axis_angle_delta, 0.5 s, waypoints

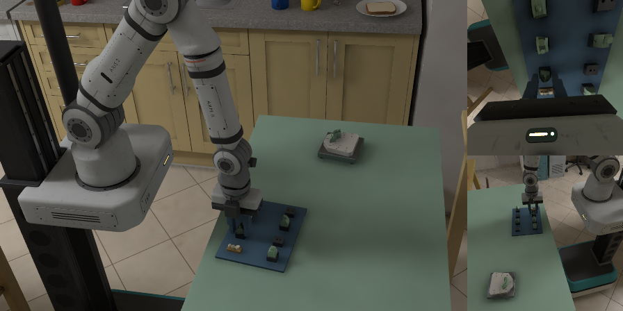R 405 -61 37, 0 0 -100, 99 -13 0, 26. Base. Camera 657 -979 968, -21 77 -60, 98 21 -8

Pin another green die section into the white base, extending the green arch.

position: 0.1 0.0 0.0; rotation: -0.17 -0.93 -0.32 0.1; gripper: 0.2
base: 0.0 0.0 0.0
